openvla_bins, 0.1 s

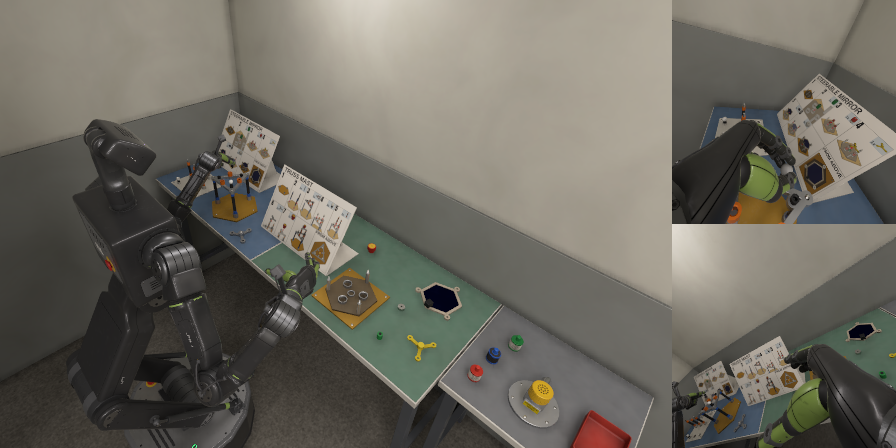R -127 110 1075, -49 -29 82, 86 -29 42, 96, tips 15 -12 123, 21 106 124, 4 106 125, -13 107 122, -28 104 102. L -471 -279 1767, 50 13 86, 74 44 -50, 9, tips 15 -33 124, 24 -54 125, 6 -60 125, -10 -42 59, -22 -40 54. Base. Camera 1141, 4 -78 -63

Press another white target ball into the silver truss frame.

128 128 128 128 128 128 255 128 128 128 128 128 128 128 128 128 128 128 128 128 128 128 133 133 133 128 128 128 0 128 128 128 128 128 128 128 128 128 128 128 128 128 128 128 128 128 128
